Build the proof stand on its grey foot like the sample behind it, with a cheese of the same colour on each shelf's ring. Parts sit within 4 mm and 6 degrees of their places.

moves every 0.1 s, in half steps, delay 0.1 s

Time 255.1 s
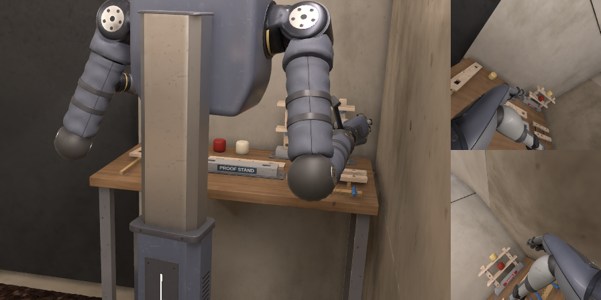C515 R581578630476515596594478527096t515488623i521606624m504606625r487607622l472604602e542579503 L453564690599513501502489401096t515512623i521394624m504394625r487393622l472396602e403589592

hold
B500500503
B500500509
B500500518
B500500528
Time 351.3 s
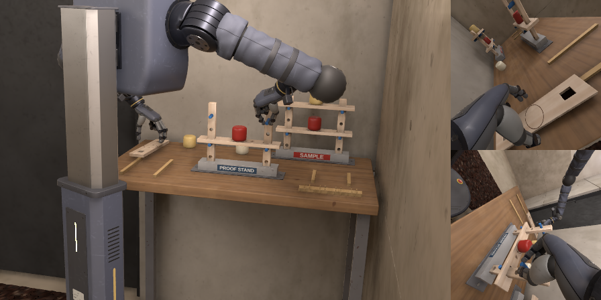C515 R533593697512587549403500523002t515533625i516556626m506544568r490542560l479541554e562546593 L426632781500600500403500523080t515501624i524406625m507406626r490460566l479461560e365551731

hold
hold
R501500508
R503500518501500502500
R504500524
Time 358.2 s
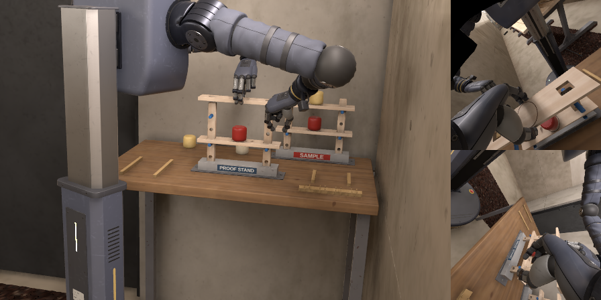C515 R541592667511587549403500523011t515529624i515565625m507543574r490540566l478539560e560532564 L512579717503600500521499598052t515488624i524421625m507420625r490458556l478458551e443534729

L503506501498498501500
L503508501
L500510500
L498512501e496500502
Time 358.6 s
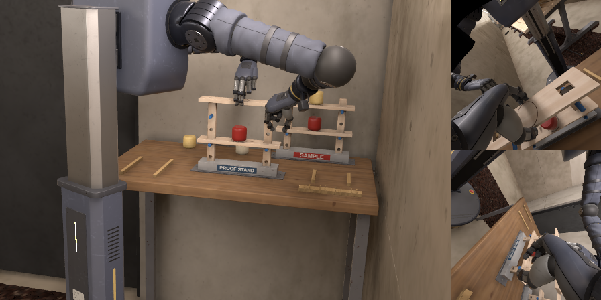C515 R541592667511587549403499523011t515529624i515565625m507543574r490540566l478539560e560532564 L513581717503600499520500598052t515488624i524421625m507420625r490458556l478458551e444535728

L498514501e498500501
L498512501
hold
L500500500
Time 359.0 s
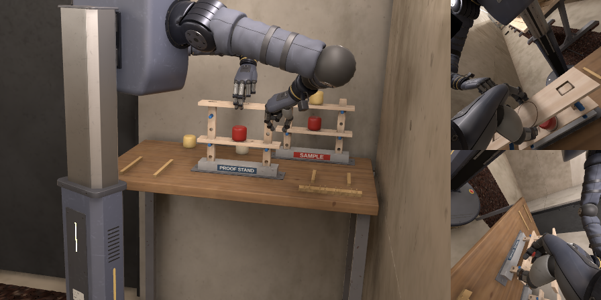C515 R541592667511587549403500523011t515529624i515565625m507543574r490540566l478539560e560532564 L512583717503600499520500598052t515488624i524421625m507420625r490458556l478458551e443535728

hold
hold
L498518501
L498536501t504470494r500499499
L500536500
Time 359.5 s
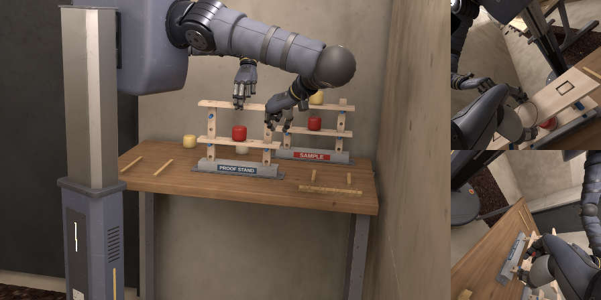C515 R541592667511587549403500523011t515529624i515565625m507543574r490540566l478539560e560532564 L512585718503600499520500598052t515488624i524421625m507420625r490458556l478458551e444536728

L500526500
L499512498501500497500
L499502498
hold
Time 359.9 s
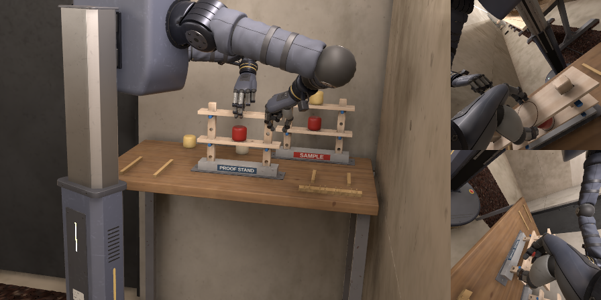C515 R541592667511587549403499523011t515529624i515565625m507543574r490540566l478539560e560532564 L513591718504600499520500598052t516488624i524421625m507421625r490457556l478458551e443539727

hold
L500502500t501477496i499511498m499511497
Lt500492500i500504500m500504500
Lt500501500i500499500m500499500
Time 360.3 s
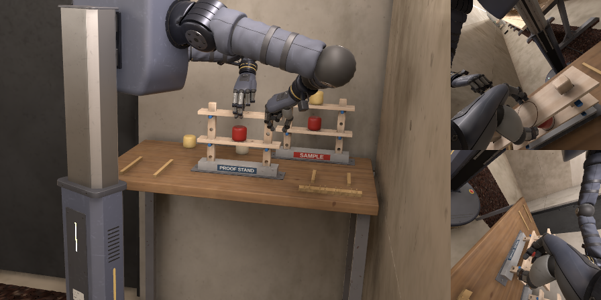C515 R541592667511587549403500523011t515529624i515565625m507543574r490540566l478539560e560532564 L513591718504600500520500598054t516489625i524420625m506420626r490457556l478458551e443539727

Lt500502500i500498500m500498500
Lt500503500i500497500m500497500
L501498502t500503500i500496500m500496500
L500478500t500510500i500489500m500489500r500502504l500500503
L496456502500498500500t500510500i500488500m500488500r500501504l500501503
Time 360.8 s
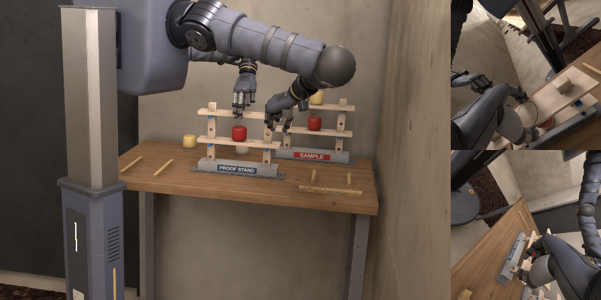C515 R541592667511587549403499523011t515529624i515565625m507543574r490540566l478539560e560532564 L513589718504600499520500598064t516494625i524414626m507415626r490458556l478458551e443538728

L487446516504488498500t499507500i500491500r500502507l501502506
L477450532505478496500e449482537
L466470543506470493500r500500504l500500503e429492542
L461490547508466492500r500500502l500500502e424504537
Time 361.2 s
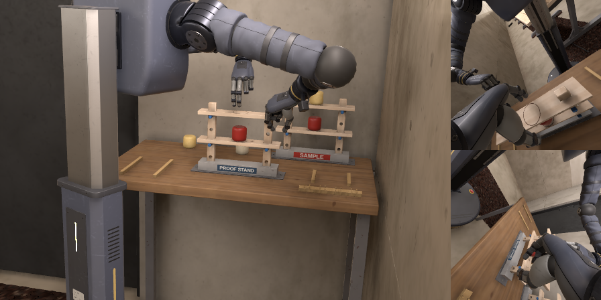C515 R541592667511587549403499523011t515529624i515565625m507543574r490540566l478539560e560532564 L508579724507600504505496600081t515501625i524405626m507406626r490459563l479460557e433535735

L462500549508464492500r500500502l500500502e421510529
L464504548507464491500l500501502e424508526
L466508547507466491500r500500502
L466512547508466492500
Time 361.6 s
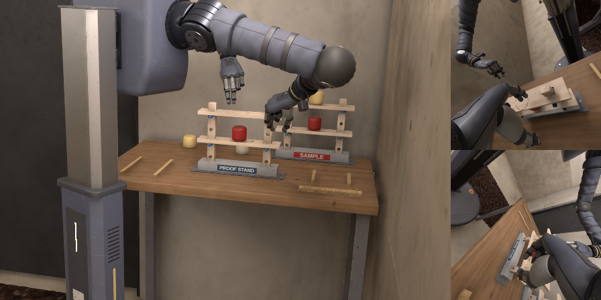C515 R541592667511587549403499523011t515529624i515565625m507543574r490540566l478539560e560532564 L501580735511599512478491597081t515501625i524405626m507406626r490459565l478461559e417537741

L466518547508464492500
L467524549509464492500
L467528549509466492500
L468530548508466492500
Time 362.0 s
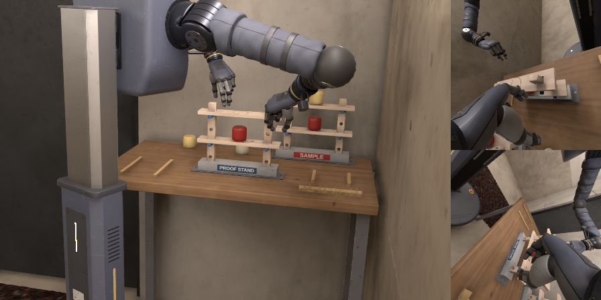C515 R541592667511587549403499523011t515529624i515565625m507543574r490540566l478539560e560532564 L493585746513597522452487587081t515501625i524405626m507406626r490459566l478461560e402540742

L470534548508464492500
L470536548509464492500
L471538549509466492500
L471540549509466490500
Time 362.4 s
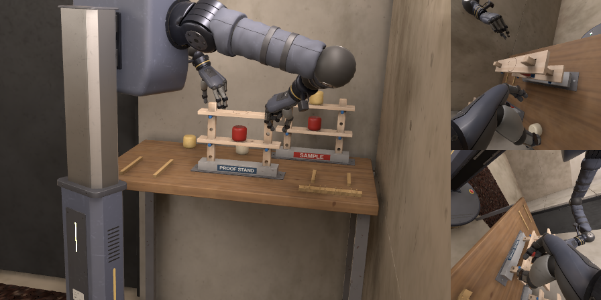C515 R541592667511587549403499523011t515529624i515565625m507543574r490540566l478539560e560532564 L487593757511594531430485569081t515501625i524405626m507406626r490459566l478461560e391543741

L470540548509464490500e457508492
L470538548509464492500
L470538548509466492500
L470540548508466492500
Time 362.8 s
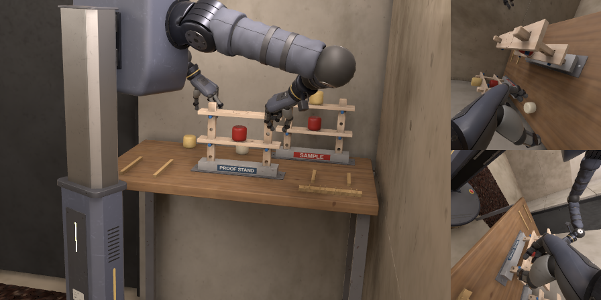C515 R541592667511587549403500523011t515529624i515565625m507543574r490540566l478539560e560532564 L481600767509592539414487550081t515501625i524405626m507406626r490459566l478461560e384544740

L471538549508464492500
L471536549509464492500
L470536548509466492500
L470536548509466492500
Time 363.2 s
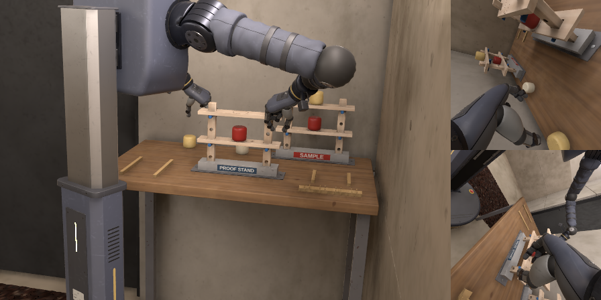C515 R541592667511587549403500523011t515529624i515565625m507543574r490540566l478539560e560532564 L474610780502589546403491521081t515501625i524405626m507406626r490459566l478461560e378549736

L471536549509464492500
L471536549509464492500
L470538548509466492500
L473540544508468492500
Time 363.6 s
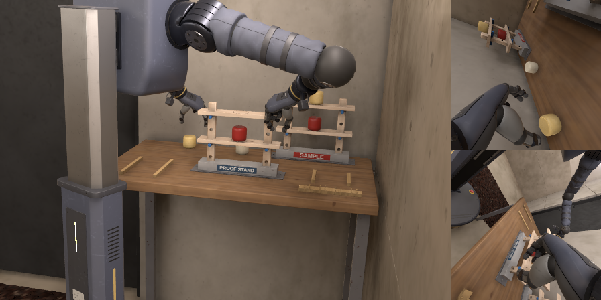C515 R541592667511587549403500523011t515529624i515565625m507543574r490540566l478539560e560532564 L467618791494586552400497494081t515501625i524405626m507406626r490459566l478461560e377554733

L481542532505478496500
L491542519504490498500
L497526508
hold
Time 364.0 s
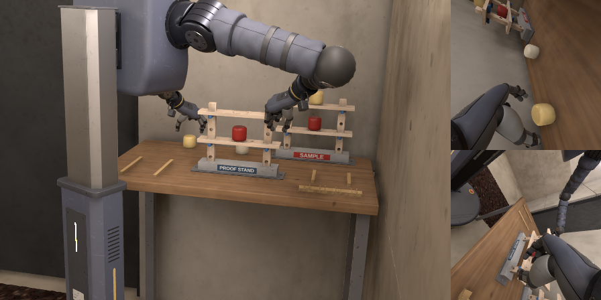C515 R541592667511587549403500523011t515529624i515565625m507543574r490540566l478539560e560532564 L464626796490584553401499483081t515501625i524405626m507406626r490459566l478461560e379559730

hold
hold
hold
L500516504t500497500i500504500m500504500
L501532508499500498500t500496500
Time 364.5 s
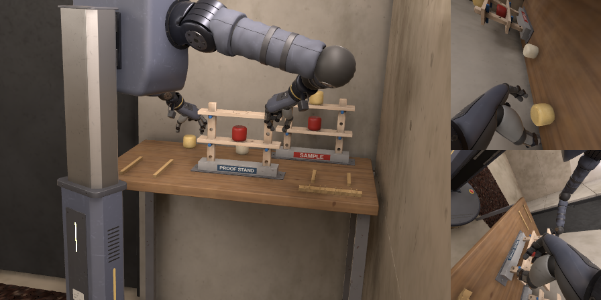C515 R541592667511587549403500523011t515529624i515565625m507543574r490540566l478539560e560532564 L464626796491584553401499484080t515501625i524405626m507406626r490459566l478461560e380560730

L502538510i500504500m500504500
L500538511t500497500i500504500m500505500
L497532508t500497500i500504500m500505500
L498524505t500497500i500504500m500505500
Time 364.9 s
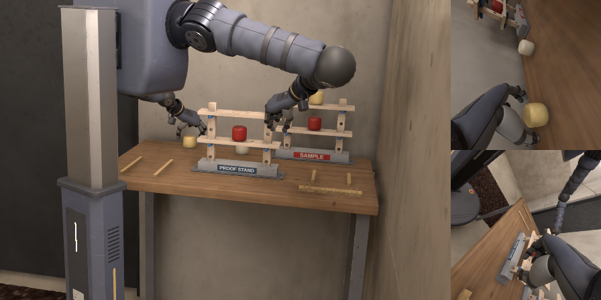C515 R541592667511587549403500523011t515529624i515565625m507543574r490540566l478539560e560532564 L464634798491585553401500484070t515497625i524411626m506411626r490459566l478461560e384562729

L499512503t500497500i500504500m500505500
Lt500497500i500505500m500505500
Lt500497500i500505500m500505500
Lt500497500i500505500m500505500
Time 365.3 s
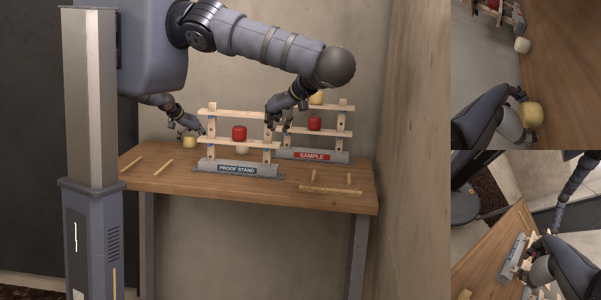C515 R541592667511587549403500523011t515529624i515565625m507543574r490540566l478539560e560532564 L464637799491585553401500484061t515493625i524416626m506417626r490459566l478461560e385563729

Lt500496500i500505500m500506500
Li500505500m500506500
Lt500496500i500505500m500501500
Lt500496500i500505500
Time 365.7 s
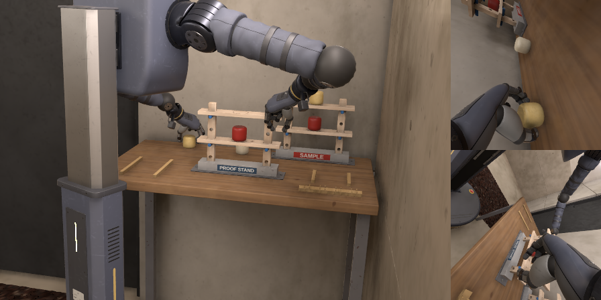C515 R541592667511587549403500523011t515529624i515565625m507543574r490540566l478539560e560532564 L464636799491585553401500484052t515490625i524422626m506423626r490459566l478461560e385563729

Lt500501500i500506500
Lt500497499i499502499m500504499
Lt501492499i499503499m500506498r500500497l501500498
Lt501489499
